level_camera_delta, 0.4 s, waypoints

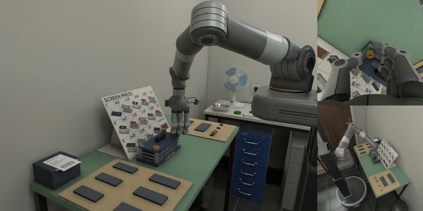R 98 383 1042, 0 100 0, 20 0 -98, 21, tips 0 -22 176, 30 16 177, 0 22 178, -30 16 176. Base. Camera 481, 0 24 97, 100 -2 0

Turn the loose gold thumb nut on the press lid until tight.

R500499499500495500485t500507498i500500500m500494498r500500500 B500500500
